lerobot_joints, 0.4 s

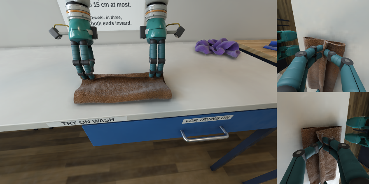R joints 87 25 -83 46 107 -94 -142, 503 -92 869, -38 2 -93, -93 1 38, 0, tips 0 -9 145, 12 5 147, -12 5 147. L joints 90 25 -90 42 -69 93 31, 515 119 868, -37 2 -93, 93 -3 -37, 0, tips 0 10 145, 12 -6 147, -12 -7 148. Torso joints 486. Base. Head -6 40. Camera 193 -8 1052, 76 -8 -64, -10 -100 0
{"right_j1.pos": 87.5, "right_j2.pos": 24.6, "right_j3.pos": -82.6, "right_j4.pos": 45.6, "right_j5.pos": 106.8, "right_j6.pos": -94.2, "right_j7.pos": -142.0, "right_grip.pos": 0, "right_thumb_x.pos": 0.0, "right_thumb_y.pos": -8.6, "right_thumb_z.pos": 145.1, "right_index_x.pos": 11.5, "right_index_y.pos": 4.8, "right_index_z.pos": 147.4, "right_middle_x.pos": -11.5, "right_middle_y.pos": 5.4, "right_middle_z.pos": 146.9, "left_j1.pos": 89.6, "left_j2.pos": 25.2, "left_j3.pos": -89.5, "left_j4.pos": 42.3, "left_j5.pos": -69.1, "left_j6.pos": 93.2, "left_j7.pos": 30.8, "left_grip.pos": 0, "left_thumb_x.pos": 0.0, "left_thumb_y.pos": 9.7, "left_thumb_z.pos": 145.4, "left_index_x.pos": 11.5, "left_index_y.pos": -6.2, "left_index_z.pos": 147.2, "left_middle_x.pos": -11.5, "left_middle_y.pos": -7.0, "left_middle_z.pos": 147.9, "t1.pos": 486.1, "forward.pos": 0.0, "left.pos": 0.0, "turn_left.pos": 0.0, "pan.pos": -5.7, "tilt.pos": 40.2}

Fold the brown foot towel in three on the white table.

{"right_j1.pos": 87.2, "right_j2.pos": 23.3, "right_j3.pos": -82.7, "right_j4.pos": 42.9, "right_j5.pos": 106.6, "right_j6.pos": -94.5, "right_j7.pos": -143.5, "right_grip.pos": 0, "right_thumb_x.pos": 0.0, "right_thumb_y.pos": 15.5, "right_thumb_z.pos": 131.7, "right_index_x.pos": 11.5, "right_index_y.pos": -16.3, "right_index_z.pos": 135.9, "right_middle_x.pos": -11.5, "right_middle_y.pos": -13.8, "right_middle_z.pos": 136.1, "left_j1.pos": 89.3, "left_j2.pos": 23.8, "left_j3.pos": -89.7, "left_j4.pos": 39.7, "left_j5.pos": -69.3, "left_j6.pos": 93.5, "left_j7.pos": 29.5, "left_grip.pos": 0, "left_thumb_x.pos": 0.0, "left_thumb_y.pos": -14.8, "left_thumb_z.pos": 132.4, "left_index_x.pos": 11.5, "left_index_y.pos": 13.1, "left_index_z.pos": 137.0, "left_middle_x.pos": -11.5, "left_middle_y.pos": 15.2, "left_middle_z.pos": 135.9, "t1.pos": 486.1, "forward.pos": 0.1, "left.pos": -0.1, "turn_left.pos": 0.0, "pan.pos": -5.7, "tilt.pos": 40.2}
